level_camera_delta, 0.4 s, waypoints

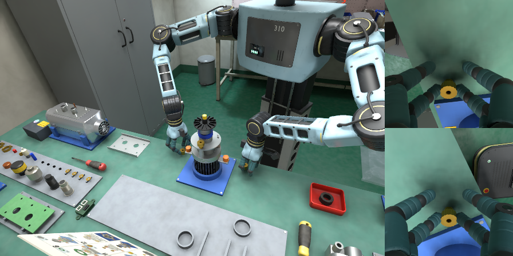R -104 668 719, 5 100 -7, 81 0 58, 35, tips 19 -25 131, 19 26 131, -19 17 130, -19 -17 130. L 174 669 589, -7 100 5, -57 0 -82, 34, tips 18 25 131, 19 -25 131, -19 -17 130, -19 17 131. Base. Camera 693, -5 61 79, 100 8 0

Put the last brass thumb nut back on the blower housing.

R527336484500500500501t500500500i500500500m500479490r500521490 L471337512500460499501t500500500i500500500m500521491r500478491 B500500500
